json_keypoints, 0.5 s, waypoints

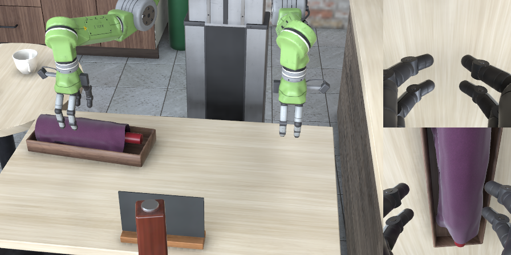R 423 -359 129, -7 0 -100, -99 9 7, 90, tips 18 -53 147, 18 53 147, -18 54 147, -18 -53 146. L 441 232 148, 0 0 -100, 100 2 0, 32, tips 18 24 147, 18 -24 147, -18 -24 146, -18 24 147. Base. Camera 1856 231 1069, -82 -15 -55, -17 99 -2
{"right": {"points": [431.4, -359.6, 248.8, 478.3, -363.8, 125.4, 368.6, -354.3, 132.8], "thumb": [18.3, -53.1, 146.8], "index": [18.4, 53.2, 146.5], "middle": [-18.4, 53.5, 146.7], "ring": [-18.4, -53.5, 146.4]}, "left": {"points": [440.8, 232.0, 267.9, 466.9, 232.7, 147.9, 414.5, 231.8, 147.9], "thumb": [18.4, 24.1, 146.7], "index": [18.4, -24.3, 146.6], "middle": [-18.4, -23.8, 146.4], "ring": [-18.4, 24.4, 146.6]}, "base": [0.0, 0.0, 0.000]}

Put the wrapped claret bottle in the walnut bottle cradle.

{"right": {"points": [467.6, -362.9, 301.7, 513.5, -366.7, 178.0, 404.5, -357.3, 185.9], "thumb": [18.3, -53.5, 146.8], "index": [18.4, 53.6, 146.8], "middle": [-18.4, 53.4, 146.7], "ring": [-18.4, -53.7, 146.6]}, "left": {"points": [440.9, 231.9, 267.9, 467.0, 232.7, 147.9, 414.6, 231.8, 148.0], "thumb": [18.4, 24.5, 146.7], "index": [18.4, -24.9, 146.8], "middle": [-18.4, -23.9, 146.2]}, "base": [0.1, 0.0, 0.000]}
